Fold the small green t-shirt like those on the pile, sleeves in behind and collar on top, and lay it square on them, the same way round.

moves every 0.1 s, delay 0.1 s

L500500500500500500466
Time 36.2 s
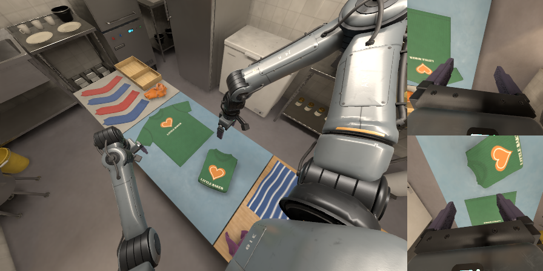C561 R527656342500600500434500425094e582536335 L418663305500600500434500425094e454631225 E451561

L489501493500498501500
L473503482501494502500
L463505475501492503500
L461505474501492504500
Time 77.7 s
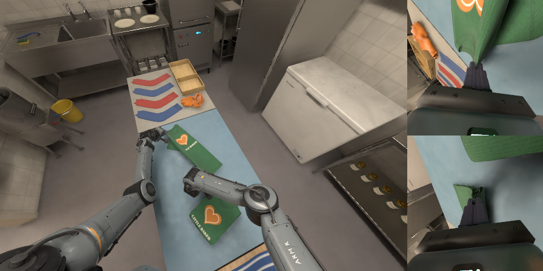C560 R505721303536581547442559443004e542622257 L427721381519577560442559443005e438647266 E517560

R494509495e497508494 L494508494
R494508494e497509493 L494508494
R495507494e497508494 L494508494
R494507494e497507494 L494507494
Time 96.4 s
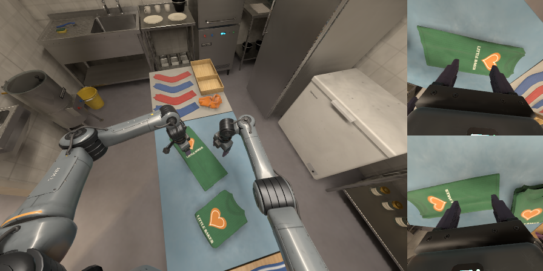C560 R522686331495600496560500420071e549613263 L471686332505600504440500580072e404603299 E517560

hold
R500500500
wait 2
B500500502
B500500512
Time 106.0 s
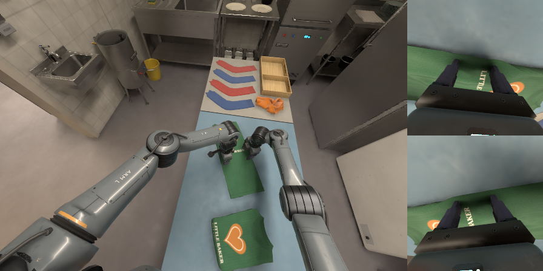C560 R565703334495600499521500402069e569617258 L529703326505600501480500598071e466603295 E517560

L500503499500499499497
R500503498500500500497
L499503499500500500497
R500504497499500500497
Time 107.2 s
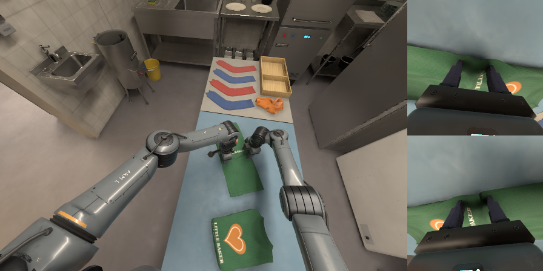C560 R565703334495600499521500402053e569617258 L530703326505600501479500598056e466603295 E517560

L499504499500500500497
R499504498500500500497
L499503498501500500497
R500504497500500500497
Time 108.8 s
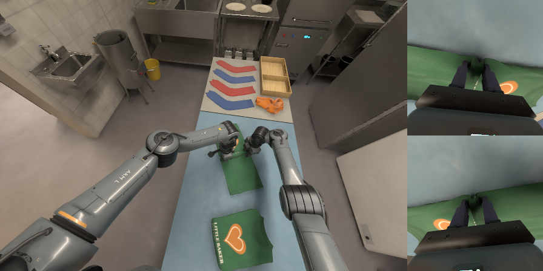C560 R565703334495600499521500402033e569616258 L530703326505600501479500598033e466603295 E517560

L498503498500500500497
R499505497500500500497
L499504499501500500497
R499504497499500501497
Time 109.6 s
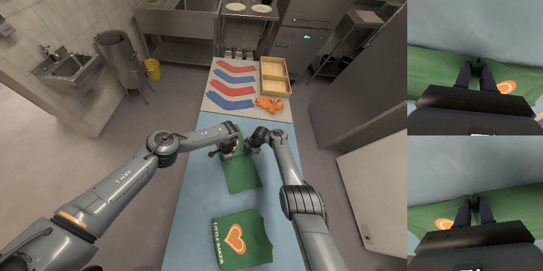C560 R565703334495600499521500402023e569616258 L530703326505600501480500598023e466603295 E517560

L499504499500499500497
R499504497500501500497
L499504498500500500497
R500504497499500500497
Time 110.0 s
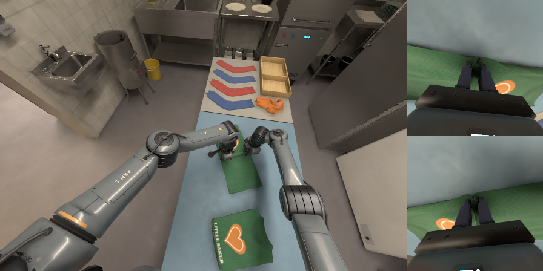C560 R565703334495600499521500402019e569616258 L530703326505600501479500598019e466603295 E517560

R500505497 L498504499500500500497
R499505497500500500497
L499504498500500500497
R500504497500500501497
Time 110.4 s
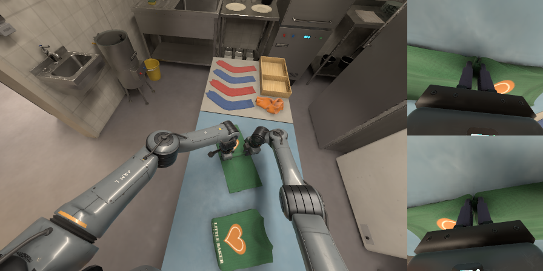C560 R565703334495600499521500402016e569616258 L530703326505600501479500598016e466603295 E517560

L498504499500500500497
R500505497499500500497
L498503499500500500497
R499505497500500500497
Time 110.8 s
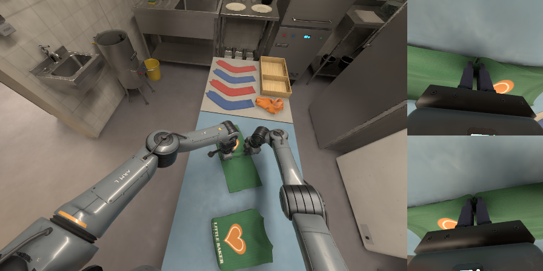C560 R565703334495600499521500402012e569616258 L530703326506600501480500598014e466603295 E517560

L499504498500500500497
R499504496499500500497
hold
R499505497
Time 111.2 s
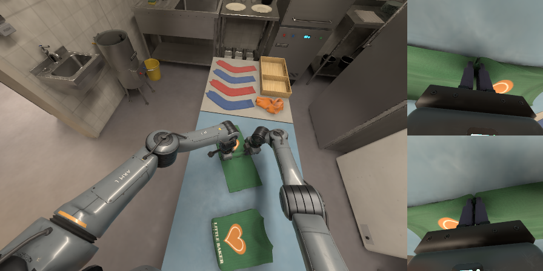C560 R565703334495600499521500402009e569616258 L530703326506600501480500598013e466603295 E517560

hold
L498504499500499500497
hold
hold
hold
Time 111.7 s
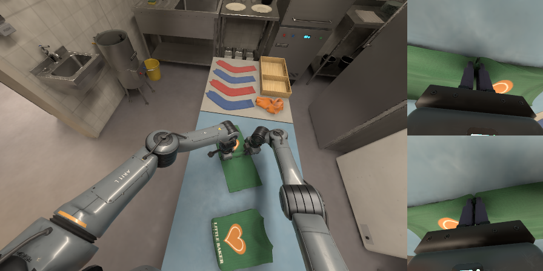C560 R565703334495600499521500402009e569616258 L530703326506600501479500598013e466603295 E517560

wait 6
R499505497500500500495 L499503499500500501493
R499505497500500500495 L499503499500500501493
R500505497500500500495 L499504498500500500493
R499504497 L498503499501500500500
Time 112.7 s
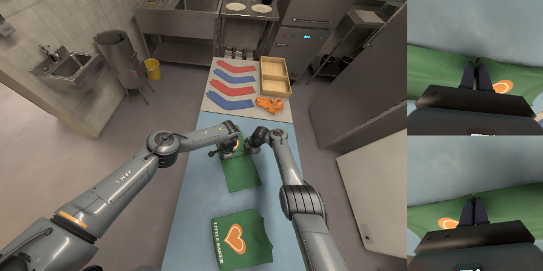C560 R565703334495600499521500402009e569616258 L530703326505600501479500598013e467603295 E517560

R499501498 L498500501501500501495
R499497499501500501500 L497497502502500501495
R499493502502500501500 L498493504502500501495
R499491505503500501500 L498491505502500501500
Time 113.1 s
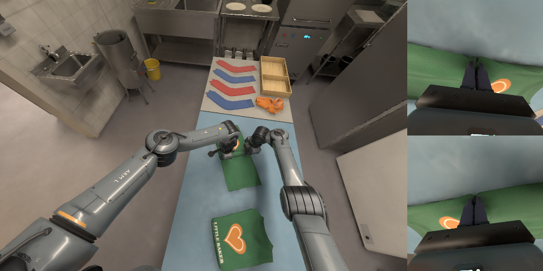C560 R565702334494600500521501402007e570617258 L529702326504600503480498598009e466602296 E517560

R499488507503500501500 L499488507503500501500
R499488507503500501500 L498487508504500500500
R498487508503500501500 L498487508503500500500
R497487508504500501500 L498487508503500501500
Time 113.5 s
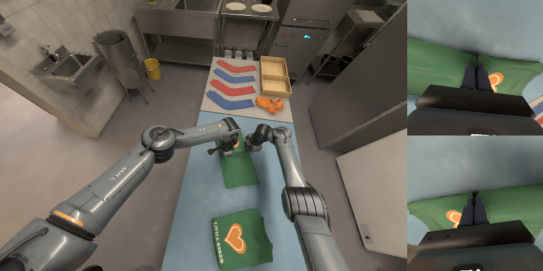C560 R565697337493600505521506402007e571617257 L528696329503600508480493598009e464600298 E517560

R498485510504500501500 L499485509504499501500
R499484510504500501500 L498484510505499501500
R497481513505500501500 L497482513505500501500
R497480514506500501500 L497480515505500501500
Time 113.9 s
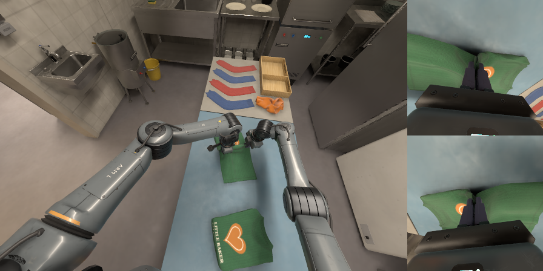C560 R564691340492599510521511403007e572617257 L528690333502599513479488597009e462596300 E517560

R496479516507500501500 L497479516506500502500
R497479516507500501500 L497478516507500502500
R497477517506500502500 L496478516507500502500
R496476517506500502500 L496477517506500502500
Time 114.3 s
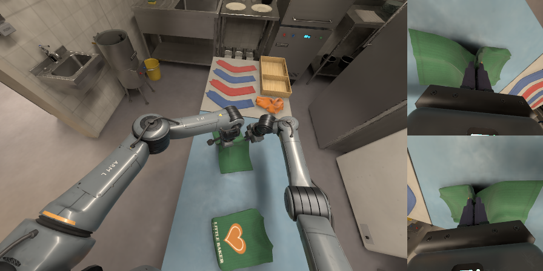C560 R562680348490597521520522405007e573616257 L526680341500597523480477595009e461591302 E517560

R496477517506500501500 L497477517506500501500
R497478516506500501500 L497477516506500501500
R496477515506500501500 L496477515506500501500
R497476515506500501500 L497476515506500501500e498483503
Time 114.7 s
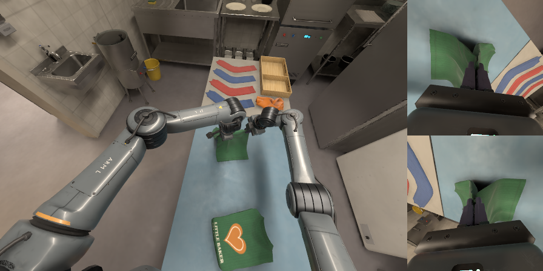C560 R561671354488595528520530407007e573613259 L525671347498595531480470593009e460585303 E517560

R497475515506500501500 L496476515506500501500
R496474515506500501500 L496475516505501502500
R496474515506501501500 L496474516505501502500
R497475514505501502500 L497474516505501501500e500479501
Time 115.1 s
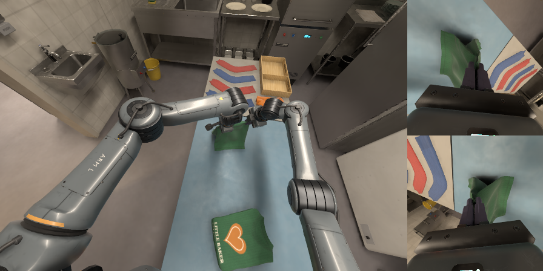C560 R559658362487592537519539410007e573609261 L523658355496592539482461590009e459577304 E517560

R497476513505501502500 L497476514505501501500e499478500
R498477512504501501500e497493504 L498477513505501501500e498483500
R499480510503502500500 L498480511504501500500
R499482508503502500500 L498481510502501500500
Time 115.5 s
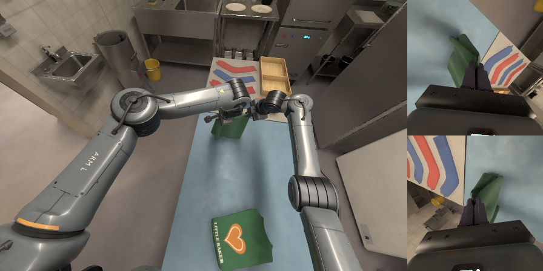C560 R558648367486589543516545412007e572605263 L522648361496589546484454587009e458570304 E517560

R500481506503502500500 L500481509502502500500
R502484504501503500500 L502484508502503501500
R501485503501504500500 L501486507501504501500
R501486502501505500500 L500486508501505500500
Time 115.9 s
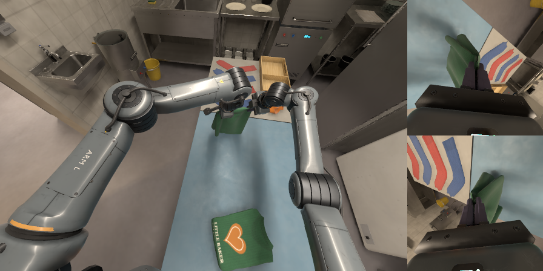C560 R558640370488588546513548413007e571603264 L522640365497588548487452587009e458566304 E517560

R501487501501506501500 L500486509501506500500
R501486500501507501500 L501487510501508500500
R502487499501508500500 L501487510501509500500
R501488499501509500500 L500487510501509500500
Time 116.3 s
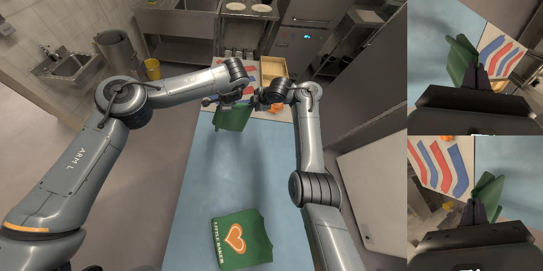C560 R558634370492587549504549413007e571602265 L522634369502587549497451587009e455563305 E517560

R500490497500510500500 L501489510501510500500
R500490496500511500500 L501490510501511500500
R500491496501512500500 L501491509501511500500
R500492495501512500500 L502492509500512499500
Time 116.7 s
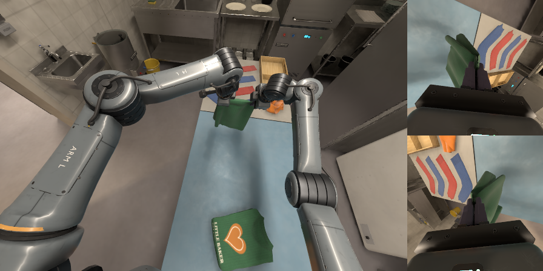C560 R559630369499587550492550413007e569603265 L522630373509586549508450586009e452560305 E517560

R499493493500512500500 L502493509500513499500
R498495494500512500500e488508499 L502494509501512500500
R499498496500508500500e491507499 L501497505501507500500
Re496502500 L501499501500503500500
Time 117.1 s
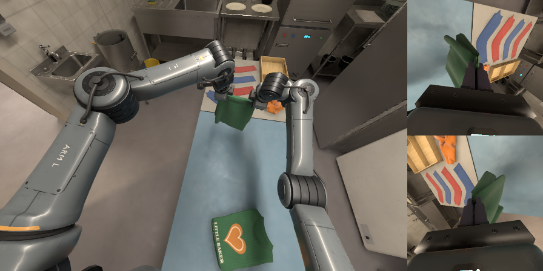C560 R558627366509586550475550417007e565606264 L523626377519586547525449583009e448559306 E517560

hold
hold
hold
hold
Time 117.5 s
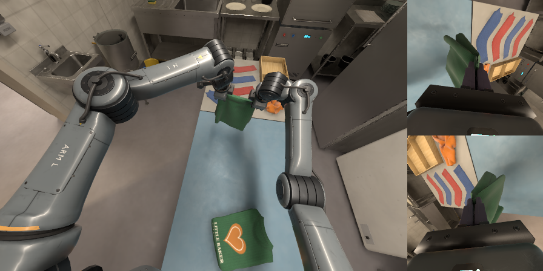C560 R558627366509586549474550417007e564606264 L523626377519586547526449582009e447559306 E517560

hold
hold
hold
hold
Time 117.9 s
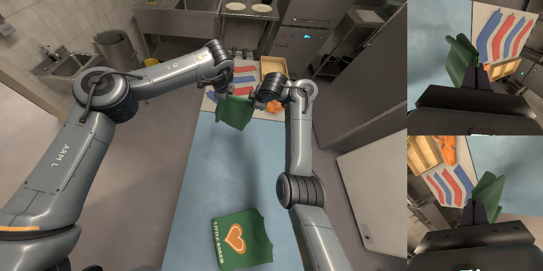C560 R558627366509586549474550417007e564606264 L523626377519586547526449582009e447559306 E517560

hold
hold
hold
hold
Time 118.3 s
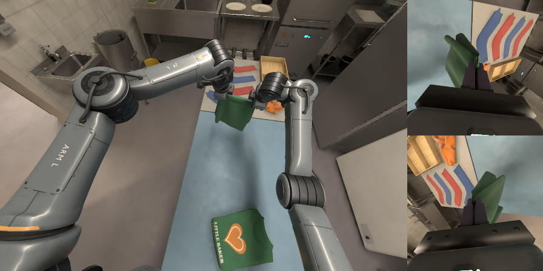C560 R558627366509586549474550417007e564606264 L523626377519586547526449582009e447559306 E517560

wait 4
B498501496
B495505489
B492509480
B488513471
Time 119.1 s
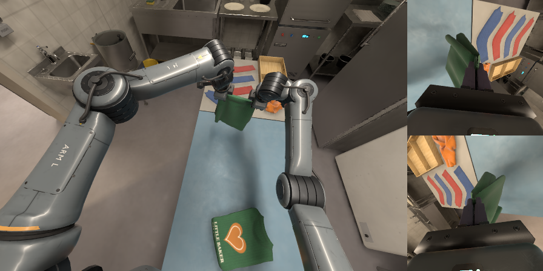C560 R558626366509586549474550417007e564606264 L523626377519586547526449582009e448559306 E517560

B485517462
B482521455
B479525448
R499500500 B476528441
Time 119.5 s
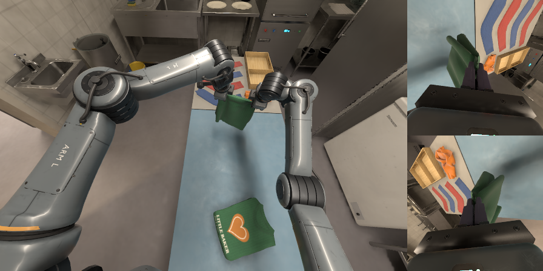C560 R558626366509586549474550417007e564606264 L523626377519586547526449582009e448559306 E517560

B474531435
B473533430
B472535426
B471536423
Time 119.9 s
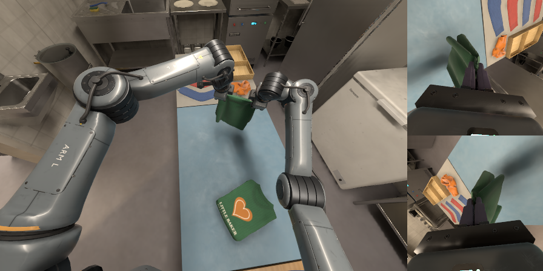C560 R558626366509586550474550417007e564607264 L523626377519586547526449582009e448559306 E517560

B470537422
B469538421
B469538421
B470537422
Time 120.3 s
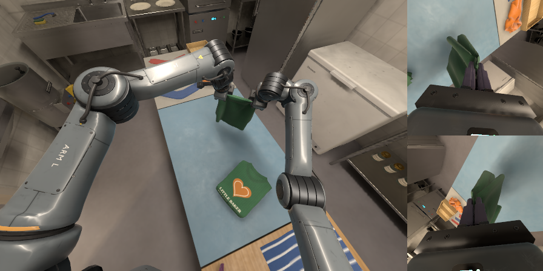C560 R558626366509586550474550417007e564607264 L523626377519586547526449582008e448559306 E517560

B471536424
B472534427
B473532431
B475529436
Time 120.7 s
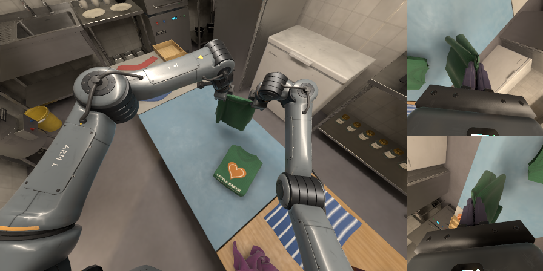C560 R558627366509586550474550417007e564607264 L523626377519586547526449582008e448559306 E517560

B478527443
B480524450
B483520457
L500500500 B486516464
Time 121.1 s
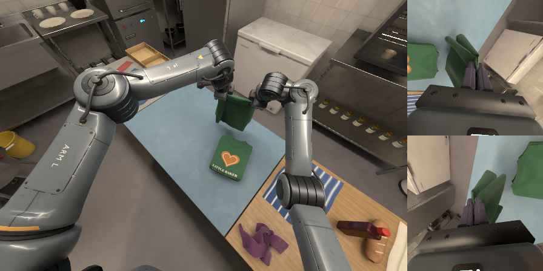C560 R558626366509586550474550417007e564607264 L523626377519586547526449582008e448559306 E517560

B489512473
B492508482
B496504491
hold
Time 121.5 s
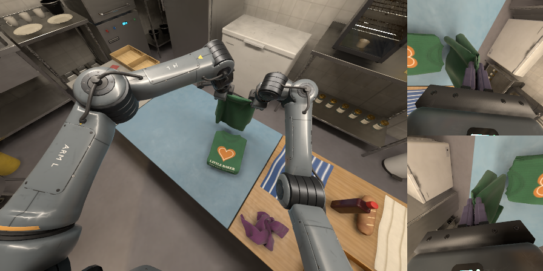C560 R558627366509586550474550417007e564607264 L523626377519586547526449582008e448559306 E517560

hold
hold
hold
hold
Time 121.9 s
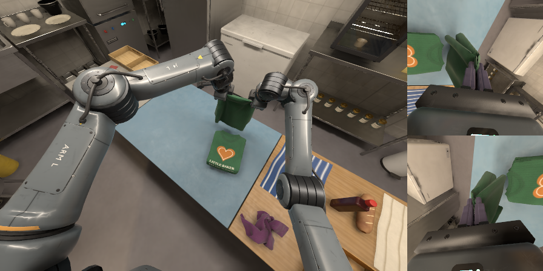C560 R558626366509586550474550417007e564606264 L523626377519586547526449582008e447559306 E517560

hold
hold
hold
hold
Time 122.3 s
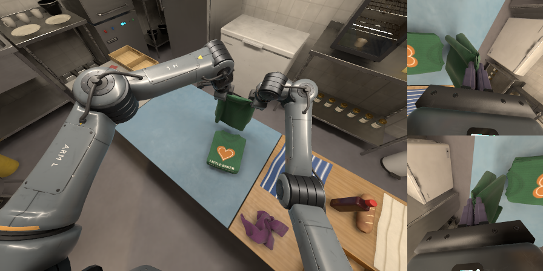C560 R558626366509586549474550417007e564606264 L523626377519586547526449582008e447559306 E517560

hold
hold
hold
hold
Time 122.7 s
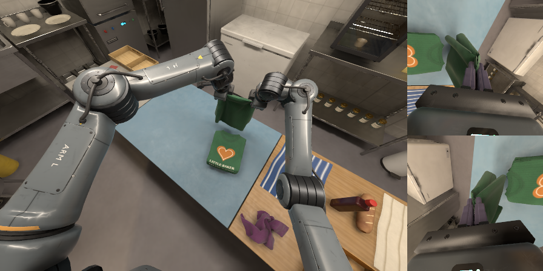C560 R558626366509586549474550417007e564606264 L523626377519586547526449582008e447559306 E517560

hold
hold
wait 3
Re497505499
Re491512496
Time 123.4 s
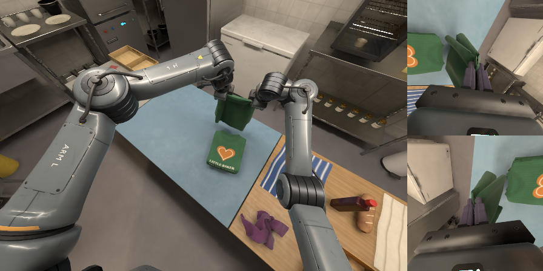C560 R558627366509586549474550417007e564606264 L523626377519586547526449582008e447559306 E517560

Re489516494
Re490516494
Re492515494
Re493513494
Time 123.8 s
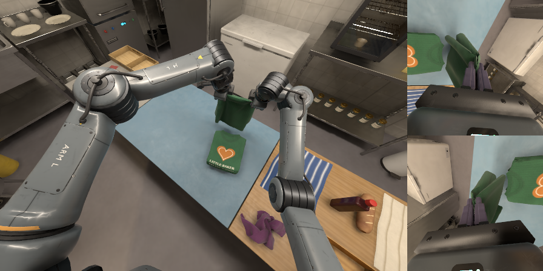C560 R558626366509587549474550417007e560612262 L523626377519586547526449582008e447559306 E517560

Re494512494
Re495511494
Re496509495
Re497507496
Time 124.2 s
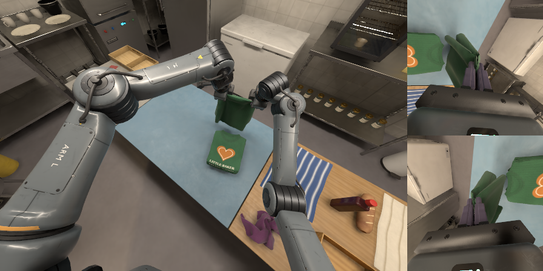C560 R558626366509587549474550417007e557617260 L523626377519586547526449582008e447559306 E517560

hold
Re497505497
hold
hold
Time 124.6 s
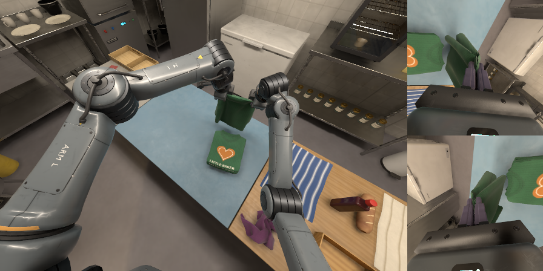C560 R558626366509586549474550417007e556620259 L523626377519586547526449582008e447559306 E517560

Re496502499
hold
hold
R503506501500501499500e498500500 L504506501500501500500
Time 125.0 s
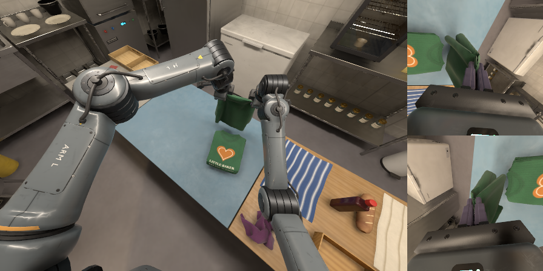C560 R558626366509586549474550417007e554621258 L523626377519586547526449582008e447559306 E517560

R508514502501502499500e499502499 L509515503500502499500
R509518502501503499500e501506495 L510520503500502499500
R509518501501502499500 L509518503501502499500
R507516500502501500500 L507516502502502500500
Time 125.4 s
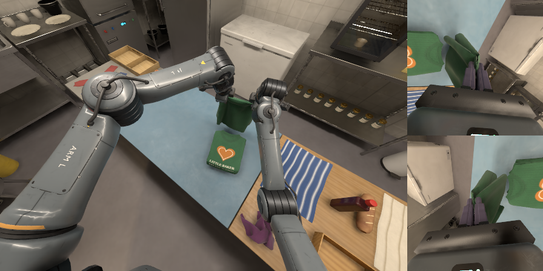C560 R561632366511586550473551418007e554622257 L526632378521586546527449582008e450562306 E517560

R504515500502501500500 L504514501502501500500
R502513499502501499500 L501513499502500499500
R500511498502500499500 L500512498503500499500
R499510496503500499500 L499511496503500499500
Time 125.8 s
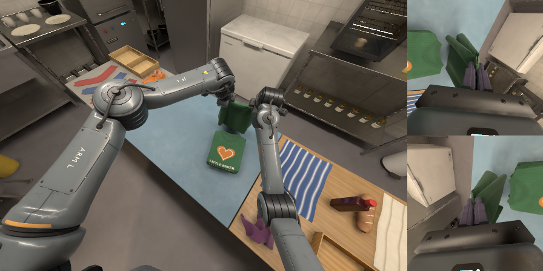C560 R563638366513584552473553420007e555626254 L528638378522585548527447580008e451566306 E517560

R498509494503500499500 L498510494503500499500
R497509493503500499500 L497508493503501499500
R497506493503500499500 L497506493503501499500
R497504491504501499500 L497504491503500499500
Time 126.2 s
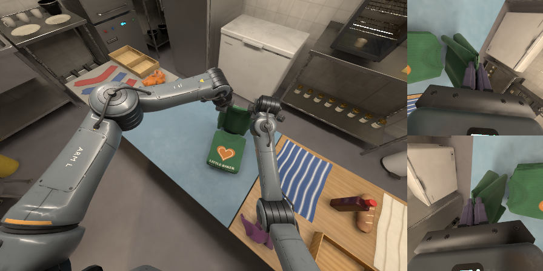C560 R562643364514582556474557422007e555631250 L527643376524582552527443578008e446569307 E517560

R497503490504501499500 L497502490504500499500
R496502488504500499500 L496501488504500499500
R495501488504500499500 L495501487504500499500
R495501486504500499500 L495501486504500498500
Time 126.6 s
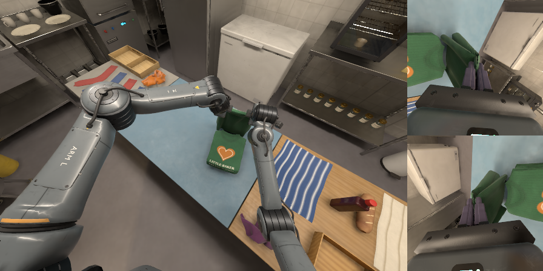C560 R561644359515578560474562426007e556637244 L526644371525578557526438574008e441569308 E517560

R495501485504500499500 L495501485504500498500
R495501485505500498500 L495501485505500498500e488496500
R495501485505500498500 L495501485505501499500e489497500
R495502485504500499500 L495501486504501499500e490500501
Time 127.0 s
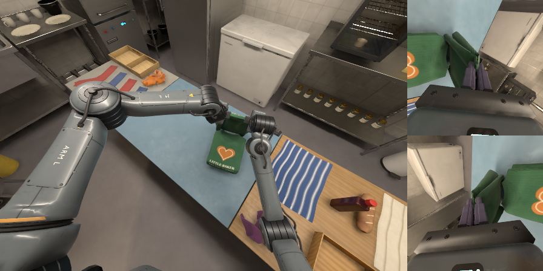C560 R558644353517574565476568430007e560642237 L524644365527574562523433570008e435569309 E517560

R495502487504500499500 L495502486504500499500
R495503488504500499500 L495503487505500499500
R496504488504500498500 L496504488505500498500
R496505488504500498500 L496506489504500498500
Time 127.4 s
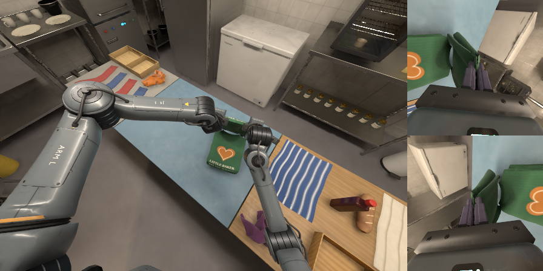C560 R556646347518569570477572435007e564646230 L521645358529569567523428565008e431569309 E517560

R497507489504500499500e506507486 L496508489504500499500
R497509489504500499500e504507485 L497509488504500499500
R496511489504500499500e508506485 L496510489504500499500
R496512489504500499500e510504485 L496511490504500499500
